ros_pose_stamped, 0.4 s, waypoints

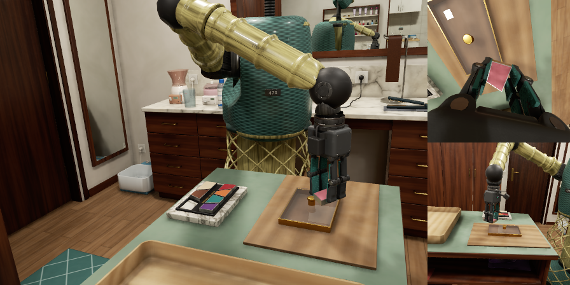R 818 87 112, 1 0 -100, 83 56 1, 38. Base. Camera 1571 -104 464, -95 -8 -29, -6 100 -7
pose: {position: {x: 0.8177, y: 0.0871, z: 0.1124}, orientation: {x: 0.469, y: 0.883, z: 0.002, w: 0.006}}
gripper: {position: 0.0378}
base: {forward: 0.0000, left: 0.0000, turn_left: 0.000}

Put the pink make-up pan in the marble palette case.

pose: {position: {x: 0.7904, y: 0.0051, z: 0.1253}, orientation: {x: 0.711, y: 0.703, z: -0.002, w: 0.002}}
gripper: {position: 0.0220}
